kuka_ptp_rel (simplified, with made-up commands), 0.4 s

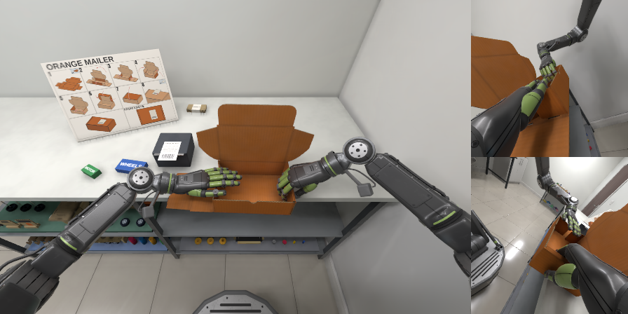R joints 38 51 -42 101 100 -75 -57, 407 -179 824, -5 14 -99, 1 99 14, 5, tips 16 51 123, 21 70 125, 4 71 124, -12 72 121, -28 76 109. L joints 24 39 -36 99 104 -55 -58, 412 61 806, -2 -53 -84, -22 83 -52, 28, tips 51 -105 74, 27 -143 97, 4 -153 102, -17 -145 97, -40 -123 85. Torso joints 368. Base. Head 0 47. Camera 99 -4 1337, 68 0 -73, 0 -100 0

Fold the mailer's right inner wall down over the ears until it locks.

R: PTP_REL {A1 -5.62, A2 4.47, A3 2.70, A4 6.63, A5 -2.52, A6 8.01, A7 -1.15}
R: GRIP(0.0)
R: SET_ring({ring_x 0.0, ring_y 3.3, ring_z 0.7})
R: SET_little({little_x 0.0, little_y -1.1, little_z 0.0})
L: PTP_REL {A1 0.02, A2 -0.01, A3 -0.04, A4 0.06, A5 -0.08, A6 0.04, A7 0.09}
L: GRIP(29.1)
SET_base({forward 0.1, left 0.3, turn_left 0.05})
